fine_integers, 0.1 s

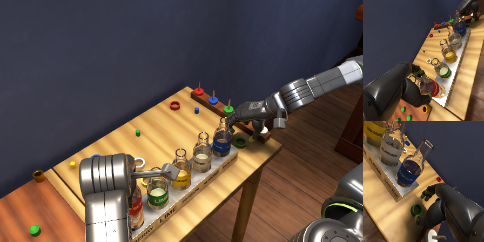R 450 -26 47, 7 4 -100, 84 54 8, 49, tips 15 15 124, 24 79 125, 6 79 125, -10 40 66, -21 39 60. L 377 392 170, 0 0 -100, -89 45 0, 44, tips 14 -16 124, 24 -75 126, 6 -75 126, -10 -43 56, -22 -42 51. Base. Camera -27 530 775, 60 -41 -69, -56 -83 0
45018,-2611,4681,14871,27197,1129,4873,1509,1497,12426,2364,7875,12534,614,7864,12488,-973,4008,6622,-2144,3915,5971,37660,39187,16991,16412,-26786,-27,4382,1436,-1605,12424,2350,-7513,12563,551,-7461,12571,-1037,-4282,5627,-2190,-4168,5136,0,0,0

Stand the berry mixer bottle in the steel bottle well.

45021,-2626,4680,14876,27204,1144,4902,1439,1507,12435,2388,7819,12555,611,7874,12487,-978,4088,6577,-2118,3892,6023,37833,39219,16749,16425,-26807,104,2935,1588,-3994,11930,2293,-6268,12317,556,-6258,12226,-1073,-4240,5576,-2148,-4164,5135,6,7,-2
